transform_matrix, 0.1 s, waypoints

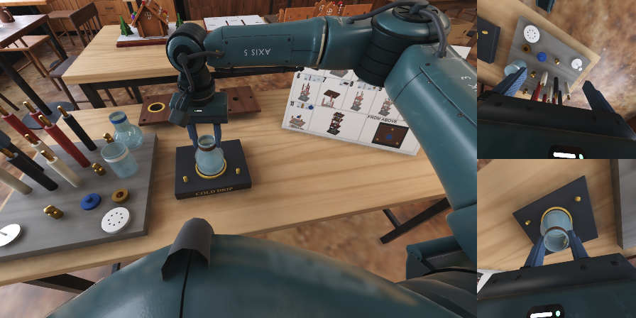R 454 -4 845, 0 -1 -100, 20 98 -1, 43. L 351 340 986, 0 0 -100, -29 96 0, 110. Base. Head -11 49. Camera 106 -15 1174, 64 -12 -76, -19 -98 0
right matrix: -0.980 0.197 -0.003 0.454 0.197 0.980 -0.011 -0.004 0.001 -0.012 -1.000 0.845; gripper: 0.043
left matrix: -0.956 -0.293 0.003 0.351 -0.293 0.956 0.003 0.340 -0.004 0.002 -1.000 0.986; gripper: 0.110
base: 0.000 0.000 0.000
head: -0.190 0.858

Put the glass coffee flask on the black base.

right matrix: -0.981 0.195 -0.009 0.454 0.195 0.981 -0.006 -0.004 0.007 -0.008 -1.000 0.838; gripper: 0.039
left matrix: -0.959 -0.284 0.003 0.351 -0.284 0.959 -0.003 0.340 -0.002 -0.004 -1.000 0.986
head: -0.187 0.855
